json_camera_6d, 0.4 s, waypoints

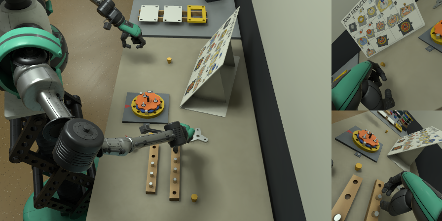R 40 126 1257, 1 68 73, 24 -71 66, 16, tips 15 31 125, 23 63 126, 7 62 125, -10 40 66, -22 39 59. L -144 -280 1599, 1 70 72, -100 -3 3, 11, tips 17 -28 106, 17 -66 108, 6 -44 74, -10 -40 66, -21 -39 59. Base. Camera 1051, 0 -70 -72
{"right": {"position": [0.040, 0.126, 1.257], "rotation": [-0.970, -0.173, 0.171, 0.243, -0.712, 0.659], "gripper": 0.016, "thumb": [0.015, 0.031, 0.125], "index": [0.023, 0.063, 0.126], "middle": [0.007, 0.062, 0.125], "ring": [-0.010, 0.040, 0.066], "little": [-0.022, 0.039, 0.059]}, "left": {"position": [-0.144, -0.280, 1.599], "rotation": [-0.041, 0.715, -0.698, -0.999, -0.025, 0.033], "gripper": 0.011, "thumb": [0.017, -0.028, 0.106], "index": [0.017, -0.066, 0.108], "middle": [0.006, -0.044, 0.074], "ring": [-0.010, -0.040, 0.066], "little": [-0.021, -0.039, 0.059]}, "base": [0.000, 0.000, 0.000]}

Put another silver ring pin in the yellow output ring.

{"right": {"position": [0.038, 0.132, 1.263], "rotation": [-0.970, -0.173, 0.172, 0.243, -0.710, 0.661], "gripper": 0.016, "thumb": [0.015, 0.033, 0.125], "index": [0.023, 0.061, 0.126], "middle": [0.007, 0.061, 0.125], "ring": [-0.010, 0.040, 0.066], "little": [-0.021, 0.039, 0.059]}, "left": {"position": [-0.144, -0.280, 1.600], "rotation": [-0.041, 0.715, -0.698, -0.999, -0.026, 0.033], "gripper": 0.011, "thumb": [0.018, -0.028, 0.106], "index": [0.018, -0.066, 0.107], "middle": [0.006, -0.044, 0.074], "ring": [-0.010, -0.040, 0.066], "little": [-0.021, -0.039, 0.059]}, "base": [0.000, 0.000, 0.000]}
